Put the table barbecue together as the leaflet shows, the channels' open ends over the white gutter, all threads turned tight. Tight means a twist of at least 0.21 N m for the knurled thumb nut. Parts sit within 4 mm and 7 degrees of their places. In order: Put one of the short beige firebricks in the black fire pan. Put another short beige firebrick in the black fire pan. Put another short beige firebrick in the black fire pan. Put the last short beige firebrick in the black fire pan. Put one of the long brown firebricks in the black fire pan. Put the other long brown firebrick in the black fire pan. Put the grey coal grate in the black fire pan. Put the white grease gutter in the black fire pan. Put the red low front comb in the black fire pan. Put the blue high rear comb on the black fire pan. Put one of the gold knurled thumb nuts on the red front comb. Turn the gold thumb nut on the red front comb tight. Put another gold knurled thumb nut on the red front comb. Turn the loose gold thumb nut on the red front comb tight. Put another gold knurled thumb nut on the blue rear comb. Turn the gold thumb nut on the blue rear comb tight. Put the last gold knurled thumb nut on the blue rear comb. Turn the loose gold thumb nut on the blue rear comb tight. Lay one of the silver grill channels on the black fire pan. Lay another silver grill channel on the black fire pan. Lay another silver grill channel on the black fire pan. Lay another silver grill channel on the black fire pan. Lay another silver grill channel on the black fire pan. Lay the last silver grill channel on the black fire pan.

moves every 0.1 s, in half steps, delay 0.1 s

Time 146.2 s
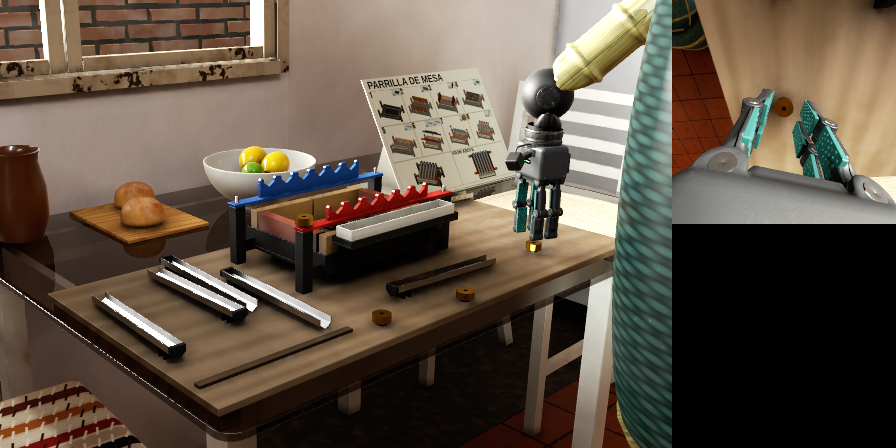C517 R590608595500600501464500593038e672468567

R500524500e492514510
R500518500e494512508
R500510498
R500504498
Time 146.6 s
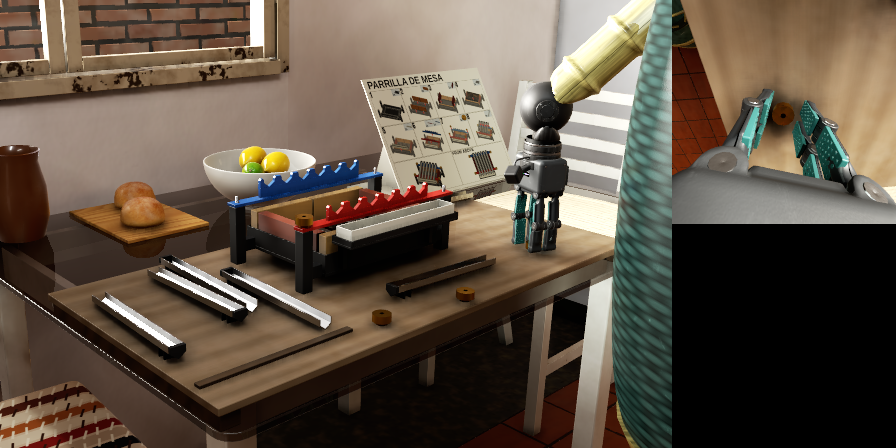C517 R589614595501600501463499593038e670470569

hold
hold
R498500500500500500462
hold
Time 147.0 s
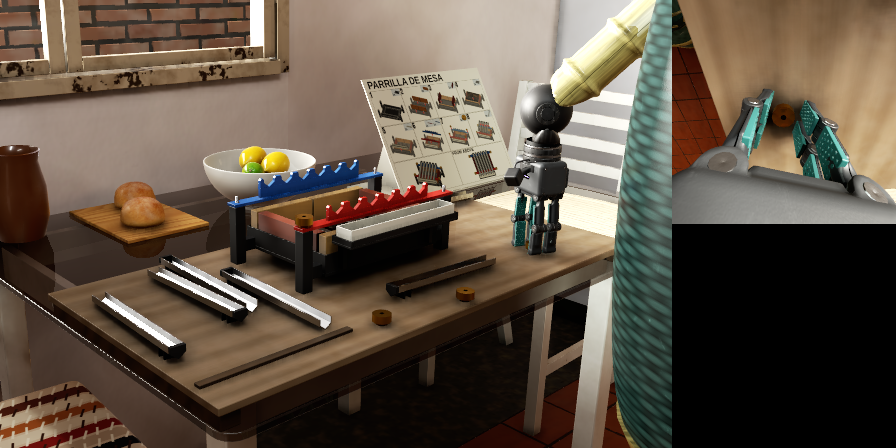C517 R589614595500600501463499593038e670470569

hold
R500498498
R500490498
R500476498
